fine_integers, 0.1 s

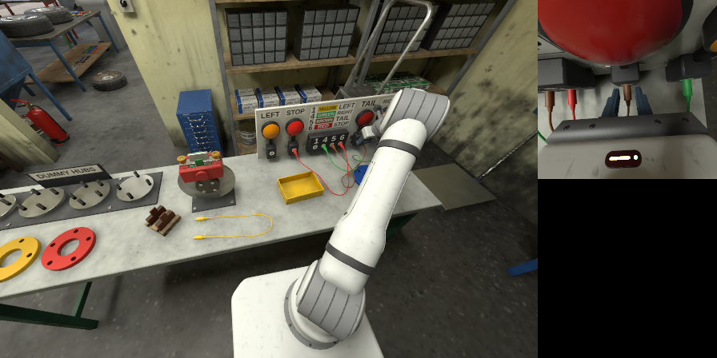R 653 -434 69, 47 1 -88, 3 -100 0, 27. Base. Head -10 49. Camera 0 136 654, 65 -12 -75, -18 -98 0
65298,-43374,6855,-30399,-457,-7652,2667,0,0,0,-1814,8537

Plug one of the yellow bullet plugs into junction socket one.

64955,-43413,7426,-30400,-469,-7631,2667,-1,0,4,-1814,8537
